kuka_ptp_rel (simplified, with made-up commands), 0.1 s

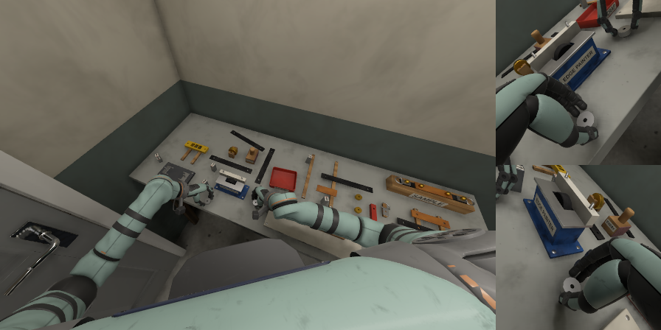R joints 9 37 -52 121 22 -77 93, 326 -100 21, 0 26 -97, 100 0 0, 24, tips 12 20 105, 18 56 106, 3 57 106. L joints 15 29 -32 101 75 -74 8, 370 89 22, -20 -16 -97, -62 79 0, 26, tips 12 -20 105, 18 -58 106, 3 -58 105. Torso joints 372. Base. Head -12 53. Camera 75 -15 643, 57 -12 -81, -20 -98 0

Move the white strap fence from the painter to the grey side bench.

R: PTP_REL {A1 -0.30, A2 -0.44, A3 1.40, A4 2.38, A5 1.67, A6 -3.33, A7 1.01}
R: GRIP(30.2)
R: SET_thumb({thumb_x 0.9, thumb_y 2.6, thumb_z 0.0})
R: SET_middle({middle_x 0.0, middle_y -1.6, middle_z 0.1})
L: PTP_REL {A1 0.46, A2 0.79, A3 0.34, A4 2.19, A5 0.16, A6 -1.11, A7 2.52}
L: GRIP(45.3)
